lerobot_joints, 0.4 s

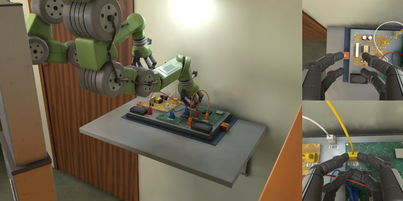R joints -22 6 53 35 21 -74 110, 652 39 81, 48 20 -86, 39 -92 0, 12, tips 18 -13 146, 18 15 146, -18 6 145, -18 -3 146. L joints 3 -32 96 51 36 -124 153, 517 248 211, 26 13 -96, 41 -91 -1, 35, tips 19 25 147, 18 -25 147, -18 -25 146, -18 25 147. Torso joints 831. Base. Camera -212 -920 618, 51 77 -38, 84 -55 0
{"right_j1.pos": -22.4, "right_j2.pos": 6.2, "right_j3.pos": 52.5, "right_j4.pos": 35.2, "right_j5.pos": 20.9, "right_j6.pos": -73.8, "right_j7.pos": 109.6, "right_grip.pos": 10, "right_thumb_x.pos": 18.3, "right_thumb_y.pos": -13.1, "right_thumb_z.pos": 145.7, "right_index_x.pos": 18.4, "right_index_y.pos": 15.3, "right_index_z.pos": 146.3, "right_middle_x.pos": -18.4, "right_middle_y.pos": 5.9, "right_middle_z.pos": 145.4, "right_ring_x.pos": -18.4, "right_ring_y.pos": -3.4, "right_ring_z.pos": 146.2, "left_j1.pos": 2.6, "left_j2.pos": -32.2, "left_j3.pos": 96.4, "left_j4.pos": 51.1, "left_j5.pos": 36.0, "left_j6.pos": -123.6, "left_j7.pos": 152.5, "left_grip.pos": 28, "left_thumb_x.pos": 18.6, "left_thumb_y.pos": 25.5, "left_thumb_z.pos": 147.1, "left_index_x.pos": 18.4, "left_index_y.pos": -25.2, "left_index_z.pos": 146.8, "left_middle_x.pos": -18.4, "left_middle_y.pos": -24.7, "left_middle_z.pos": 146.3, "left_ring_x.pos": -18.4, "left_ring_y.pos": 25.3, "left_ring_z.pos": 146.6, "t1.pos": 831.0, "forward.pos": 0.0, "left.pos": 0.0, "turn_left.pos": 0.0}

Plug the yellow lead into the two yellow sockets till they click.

{"right_j1.pos": -22.4, "right_j2.pos": 6.7, "right_j3.pos": 50.0, "right_j4.pos": 35.1, "right_j5.pos": 19.3, "right_j6.pos": -69.1, "right_j7.pos": 108.6, "right_grip.pos": 0, "right_thumb_x.pos": 18.3, "right_thumb_y.pos": 9.7, "right_thumb_z.pos": 133.5, "right_index_x.pos": 18.4, "right_index_y.pos": -19.8, "right_index_z.pos": 126.2, "right_middle_x.pos": -18.4, "right_middle_y.pos": -26.3, "right_middle_z.pos": 124.3, "right_ring_x.pos": -18.4, "right_ring_y.pos": 29.7, "right_ring_z.pos": 122.5, "left_j1.pos": 2.6, "left_j2.pos": -32.2, "left_j3.pos": 96.5, "left_j4.pos": 51.2, "left_j5.pos": 36.0, "left_j6.pos": -123.7, "left_j7.pos": 152.6, "left_grip.pos": 28, "left_thumb_x.pos": 18.6, "left_thumb_y.pos": 26.2, "left_thumb_z.pos": 146.7, "left_index_x.pos": 18.4, "left_index_y.pos": -25.1, "left_index_z.pos": 146.8, "left_middle_x.pos": -18.4, "left_middle_y.pos": -24.9, "left_middle_z.pos": 147.1, "left_ring_x.pos": -18.4, "left_ring_y.pos": 25.1, "left_ring_z.pos": 147.3, "t1.pos": 830.8, "forward.pos": 0.1, "left.pos": 0.1, "turn_left.pos": 0.0}
